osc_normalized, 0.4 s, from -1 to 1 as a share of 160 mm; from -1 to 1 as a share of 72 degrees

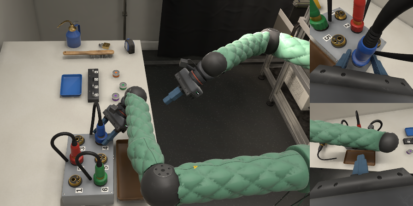R 627 430 311, 29 71 -64, 93 -38 0, 0. L 780 619 105, 8 76 -65, 99 -11 0, 59. Camera 46 1106 1183, 49 -51 -71, -67 -74 8

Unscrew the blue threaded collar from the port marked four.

[0.000, 0.000, 0.000, 0.000, 0.000, 0.000, 1.00, 0.005, -0.004, 0.001, 0.000, -0.002, -0.427, -0.08]
